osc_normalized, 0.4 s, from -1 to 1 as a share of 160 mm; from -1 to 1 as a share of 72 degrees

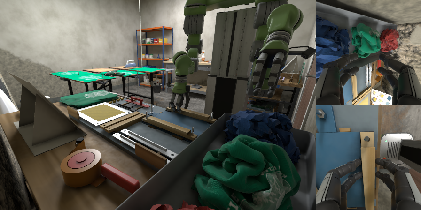R 380 -83 54, 0 0 -100, -100 -1 0, 32, tips 18 -24 146, 18 24 146, -18 25 146, -18 -23 146. L 520 289 253, 64 1 -76, 76 1 65, 49, tips 18 33 146, 18 -32 146, -18 -32 146, -18 33 146. Base. Camera 1051 349 356, -71 -62 -33, -66 75 -1

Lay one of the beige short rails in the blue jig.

[0.001, 0.002, 0.051, 0.000, 0.000, 0.000, 0.35, 0.006, -0.006, 0.000, 0.000, 0.009, 0.000, 0.000, 0.000, 0.000, 0.000, -0.015, 0.000, 0.000, 0.000, 0.000, 0.000, 0.000, 0.000, 0.22, 0.000, 0.000, 0.000, 0.000, 0.000, 0.000, 0.000, 0.000, 0.000, 0.000, 0.000, 0.000, 0.000, 0.000, 0.000]
